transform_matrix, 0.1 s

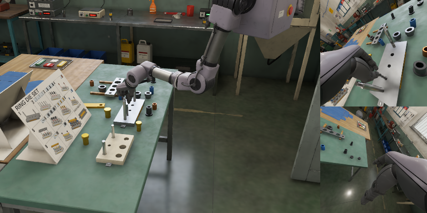R 449 -425 376, 0 0 -100, 100 0 0, 96, tips 15 -12 123, 26 105 124, 5 106 125, -16 106 122, -40 102 103. L 537 261 112, 7 -1 -100, -96 26 -7, 5, tips 15 -37 124, 21 -55 126, 5 -59 126, -12 -43 55, -28 -40 50. Base. Camera -495 1273 869, 55 -68 -48, -77 -63 2
right matrix: 0.000 1.000 0.000 0.449 1.000 0.000 0.000 -0.425 0.000 0.000 -1.000 0.376; gripper: 0.096; thumb: 0.015 -0.012 0.123; index: 0.026 0.105 0.124; middle: 0.005 0.106 0.125; ring: -0.016 0.106 0.122; little: -0.040 0.102 0.103
left matrix: -0.264 -0.962 0.070 0.537 -0.964 0.264 -0.009 0.261 -0.010 -0.069 -0.998 0.112; gripper: 0.005; thumb: 0.015 -0.037 0.124; index: 0.021 -0.055 0.126; middle: 0.005 -0.059 0.126; ring: -0.012 -0.043 0.055; little: -0.028 -0.040 0.050
base: 0.000 0.000 0.000

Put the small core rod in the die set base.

left matrix: -0.264 -0.962 0.066 0.536 -0.964 0.264 -0.009 0.262 -0.009 -0.066 -0.998 0.113; gripper: 0.019; thumb: 0.015 -0.029 0.125; index: 0.022 -0.065 0.126; middle: 0.005 -0.066 0.126; ring: -0.012 -0.041 0.060; little: -0.027 -0.038 0.054
